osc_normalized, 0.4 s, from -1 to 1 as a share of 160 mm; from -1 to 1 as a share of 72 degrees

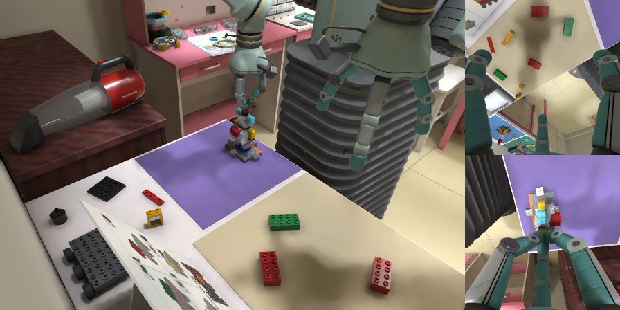R 384 -62 155, 1 1 -100, 85 -53 0, 0, tips 0 -5 147, 7 4 147, -6 4 147. L 470 324 321, 0 0 -100, 0 -100 0, 142, tips 0 82 147, 71 -41 147, -71 -41 147. Base. Camera 860 542 577, -47 -64 -61, -82 57 2

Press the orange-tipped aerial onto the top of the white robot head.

[0.003, 0.002, 0.084, 0.000, 0.000, 0.000, 1.00, 0.000, -0.074, 0.030, 0.067, 0.038, 0.043, -0.073, 0.044, 0.043, 0.004, 0.000, -0.002, 0.000, 0.000, 0.000, -1.00, 0.000, 0.000, 0.000, 0.000, 0.000, 0.000, 0.000, 0.000, 0.000, 0.000, 0.000, 0.000]
